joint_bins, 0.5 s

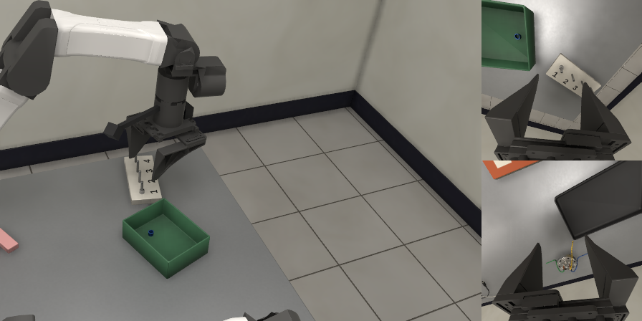R joints -1 24 74 81 88 2, 399 -297 127, 3 3 -100, 4 100 4, 75. L joints -5 37 64 83 89 18, 433 313 88, -6 -3 -100, -39 92 0, 75. Camera 243 -576 853, 31 71 -63, 95 -30 13

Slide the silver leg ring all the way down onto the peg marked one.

done
